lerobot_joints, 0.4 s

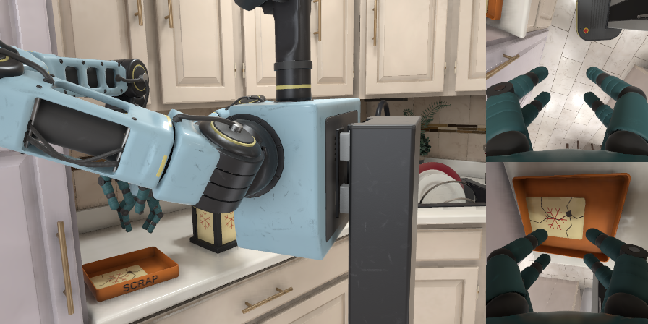R joints 101 36 -113 85 -75 60 -17, 560 -133 139, 12 23 -97, -46 -85 -26, 44, tips 19 -30 131, 19 30 131, -19 30 131, -19 -30 131. L joints 121 49 -94 130 -62 91 -102, 320 127 300, 0 0 -100, -100 6 0, 44, tips 18 31 131, 19 -30 131, -19 -30 131, -19 31 131. Torso joints 822. Base. Camera -171 646 483, 45 -88 -17, -89 -45 -4
{"right_j1.pos": 100.9, "right_j2.pos": 35.8, "right_j3.pos": -113.5, "right_j4.pos": 85.0, "right_j5.pos": -74.6, "right_j6.pos": 59.5, "right_j7.pos": -17.3, "right_grip.pos": 40, "right_thumb_x.pos": 18.6, "right_thumb_y.pos": -30.5, "right_thumb_z.pos": 130.7, "right_index_x.pos": 18.6, "right_index_y.pos": 30.2, "right_index_z.pos": 131.1, "right_middle_x.pos": -18.6, "right_middle_y.pos": 30.2, "right_middle_z.pos": 131.1, "right_ring_x.pos": -18.6, "right_ring_y.pos": -30.5, "right_ring_z.pos": 130.9, "left_j1.pos": 120.9, "left_j2.pos": 48.6, "left_j3.pos": -94.3, "left_j4.pos": 130.4, "left_j5.pos": -62.5, "left_j6.pos": 91.4, "left_j7.pos": -101.9, "left_grip.pos": 40, "left_thumb_x.pos": 18.3, "left_thumb_y.pos": 30.6, "left_thumb_z.pos": 131.1, "left_index_x.pos": 18.6, "left_index_y.pos": -30.1, "left_index_z.pos": 131.0, "left_middle_x.pos": -18.6, "left_middle_y.pos": -30.1, "left_middle_z.pos": 130.6, "left_ring_x.pos": -18.6, "left_ring_y.pos": 30.7, "left_ring_z.pos": 130.7, "t1.pos": 822.0, "forward.pos": 0.0, "left.pos": 0.0, "turn_left.pos": 0.0}

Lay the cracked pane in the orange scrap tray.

{"done": true}
